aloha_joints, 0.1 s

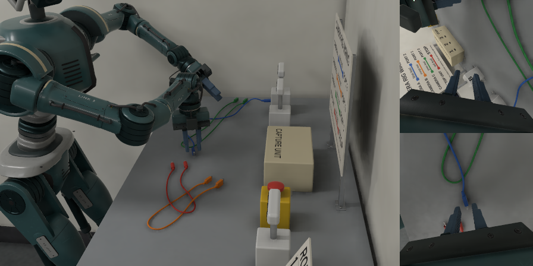R joints 68 0 -84 80 66 -92 153, 418 83 883, 3 0 -100, 96 29 2, 26. L joints 59 87 -83 121 68 -10 63, 468 282 979, 72 -50 -49, 1 71 -71, 30. Torso joints 428. Base. Camera 704 -1265 1587, -17 89 -43, 98 17 -5
[1.029, 1.518, -1.450, 2.113, 1.180, -0.171, 1.099, 0.27, 1.192, -0.005, -1.474, 1.405, 1.155, -1.597, 2.663, 0.24, 0.428, 0.000, 0.000, 0.000]

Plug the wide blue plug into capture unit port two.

[1.029, 1.518, -1.450, 2.113, 1.180, -0.171, 1.098, 0.27, 1.177, -0.008, -1.490, 1.382, 1.142, -1.571, 2.607, 0.24, 0.428, 0.000, 0.000, 0.000]
